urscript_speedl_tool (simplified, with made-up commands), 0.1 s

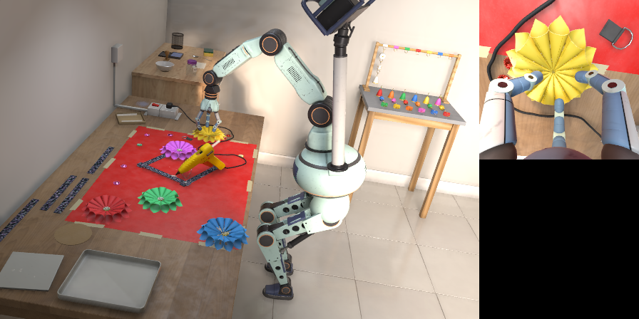R -42 935 2146, -1 100 -6, -89 2 46, 58, tips 0 -37 146, 32 19 147, -31 18 146. Base. Camera 1722, 6 45 89, 99 -13 0

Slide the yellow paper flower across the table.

speedl(in_tool([-0.018, 0.037, -0.002, 0.00, 0.00, 0.00]), a=5)
rq_move(150)
set_thumb([0.000, 0.000, 0.000])
set_index([0.000, 0.000, 0.000])
set_middle([0.000, 0.000, 0.000])
set_base([0.000, 0.000, 0.00])
